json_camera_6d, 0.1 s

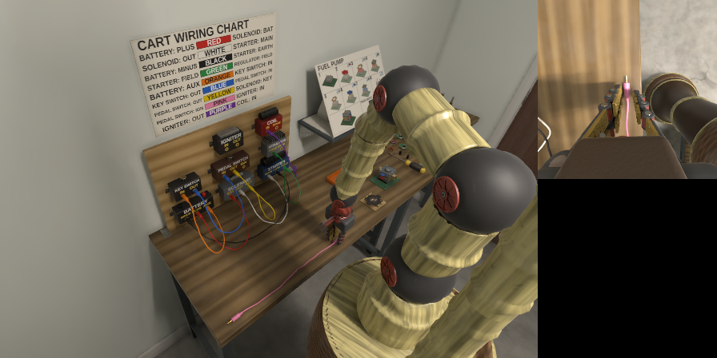R 250 218 1147, 9 62 78, 63 57 -53, 21. Camera 1833, 1 -76 -65
{"arm": {"position": [0.250, 0.218, 1.147], "rotation": [0.775, -0.534, 0.337, 0.625, 0.574, -0.529], "gripper": 0.021}}

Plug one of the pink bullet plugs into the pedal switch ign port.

{"arm": {"position": [0.249, 0.228, 1.157], "rotation": [0.775, -0.535, 0.336, 0.626, 0.578, -0.524], "gripper": 0.021}}
